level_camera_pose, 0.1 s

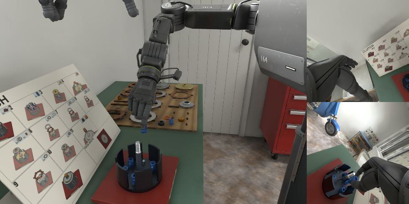R -33 259 477, -19 97 -14, -12 -16 -98, 4, tips 13 28 104, 14 52 105, 6 38 54, -8 35 48, -18 35 44. L -77 -9 298, 0 100 0, 100 0 5, 81, tips 13 10 103, 18 -89 104, 3 -90 105, -11 -90 102, -24 -88 86. Base. Camera 410, -1 38 92, 100 3 0
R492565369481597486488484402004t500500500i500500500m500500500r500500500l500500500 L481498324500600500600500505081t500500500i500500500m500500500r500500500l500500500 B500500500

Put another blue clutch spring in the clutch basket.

R490564368479597487484483403000t501505498i500494498m500499501 L481498325
